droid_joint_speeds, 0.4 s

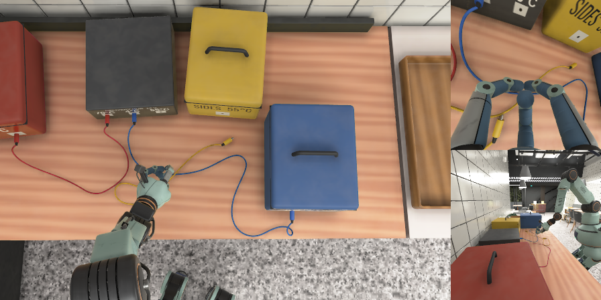R joints -37 35 130 39 -41 78, 448 244 54, 71 8 -70, 11 -99 -1, 9, tips 0 -12 139, 4 2 144, 18 -11 96. Torso joints 280. Base. Camera 377 38 1192, 17 6 -98, 41 -91 2

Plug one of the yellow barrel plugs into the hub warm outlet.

[-0.24, 0.08, 0.34, 0.10, -0.43, 0.23, 0.94, 0.000, 0.000, 0.000, 0.000, 0.000, 0.000, 0.000, 0.000, 0.000, 0.000, 0.000, 0.000, 0.000]
